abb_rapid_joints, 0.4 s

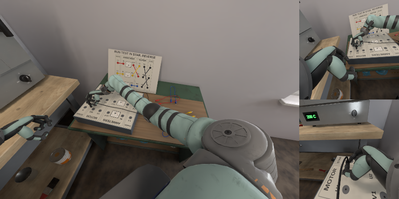R joints 59 10 -6 48 94 -84 15, 610 -8 121, -41 62 -67, 84 54 0, 2, tips 15 28 90, 15 47 92, 6 38 52. L joints 36 39 -10 122 91 -102 70, 469 133 224, -15 -45 -88, -95 31 0, 12, tips 14 -22 90, 14 -57 92, 6 -37 62. Torso joints 216. Base. Head -36 41. Camera 144 -48 611, 50 -44 -75, -57 -81 9
T_ROB_R: MoveAbsJ [58.9,10.1,-5.6,48.4,94.2,-84.5,15.4], vmax, fine, tool0;
T_ROB_R: g_MoveTo 1.5;
T_ROB_R: Set_thumb [15.0,28.2,90.3];
T_ROB_R: Set_index [15.4,47.1,91.7];
T_ROB_R: Set_middle [5.8,37.6,52.2];
T_ROB_L: MoveAbsJ [35.6,38.5,-9.5,122.1,91.3,-101.9,70.5], vmax, fine, tool0;
T_ROB_L: g_MoveTo 11.8;
T_ROB_L: Set_thumb [14.4,-22.3,90.2];
T_ROB_L: Set_index [14.3,-56.7,91.6];
T_ROB_L: Set_middle [5.5,-36.7,62.2];
Set_torso [216.2];
Set_base [0.0,0.0,0.0];
Set_head [-35.5,41.2];

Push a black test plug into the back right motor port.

T_ROB_R: MoveAbsJ [58.9,10.3,-5.6,48.4,94.2,-84.5,15.3], vmax, fine, tool0;
T_ROB_R: g_MoveTo 0.0;
T_ROB_R: Set_thumb [16.1,33.7,87.4];
T_ROB_R: Set_index [16.5,42.6,90.1];
T_ROB_R: Set_middle [5.8,37.6,52.1];
T_ROB_L: g_MoveTo 11.5;
T_ROB_L: Set_thumb [14.2,-22.9,90.0];
T_ROB_L: Set_index [13.8,-56.7,91.5];
T_ROB_L: Set_middle [5.5,-37.3,62.5];
Set_head [-35.5,41.1];
